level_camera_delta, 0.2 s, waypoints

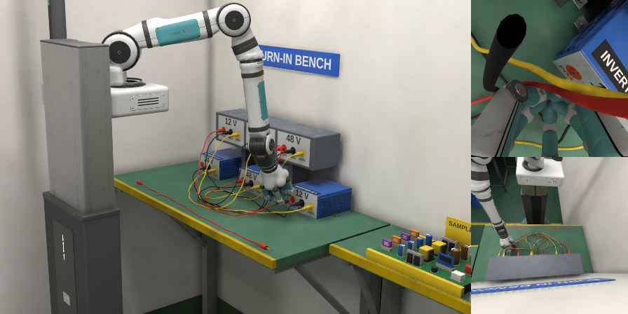R 166 699 2106, 31 86 41, 59 16 -79, 6, tips 0 -11 145, 9 -3 145, 5 8 145, -7 11 146, -10 -5 145. Base. Camera 752, 0 25 97, 100 -1 0

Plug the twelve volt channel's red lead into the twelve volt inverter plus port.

R505500503501501499494t500505498i493502496m496494496r505491494l508504496 B500500500
